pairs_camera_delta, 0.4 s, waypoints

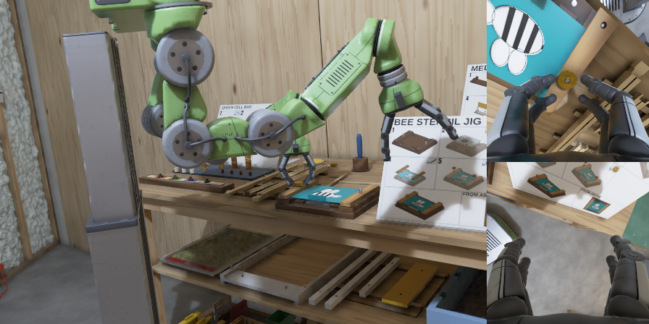R 393 -44 1079, 43 87 24, 86 -32 -40, 126, tips 18 -74 147, 18 74 147, -18 74 147, -18 -74 147. L 182 60 1580, 10 98 20, -99 7 15, 37, tips 19 26 147, 18 -27 147, -18 -26 146, -18 26 147. Base. Camera 461, -10 -97 -20

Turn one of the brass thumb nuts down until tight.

R: position x=+0 y=+0 z=+0 thumb thumb_x=+0 thumb_y=+0 thumb_z=+0 index index_x=+0 index_y=+0 index_z=+0 middle middle_x=+0 middle_y=+0 middle_z=+0 ring ring_x=+0 ring_y=+0 ring_z=+0 | L: position x=-14 y=+3 z=-5 rotation rx=-5.2 ry=-51.1 rz=-10.5 grip=+1 thumb thumb_x=+0 thumb_y=+0 thumb_z=+0 index index_x=+0 index_y=+0 index_z=+0 middle middle_x=+0 middle_y=+0 middle_z=+0 ring ring_x=+0 ring_y=+0 ring_z=+0 | base forward=+0 left=+0 turn_left=+0.0
